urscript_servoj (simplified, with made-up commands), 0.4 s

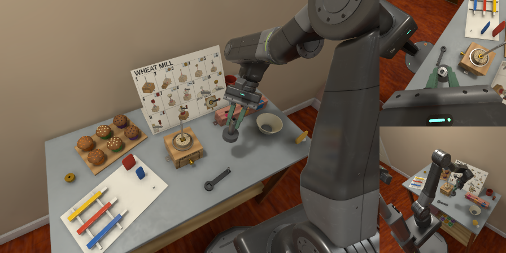R joints 5 39 85 23 82 37, 464 -13 225, -35 41 -84, 77 64 0, 22. Torso joints 526. Base. Camera 116 281 764, 58 -22 -79, -38 -93 -1
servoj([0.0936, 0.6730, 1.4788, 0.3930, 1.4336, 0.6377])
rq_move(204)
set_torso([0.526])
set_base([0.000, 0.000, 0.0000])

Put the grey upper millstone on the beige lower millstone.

servoj([-0.0485, 0.6438, 1.3271, 0.4493, 1.5468, 0.8257])
rq_move(255)
set_base([0.000, 0.000, 0.0003])
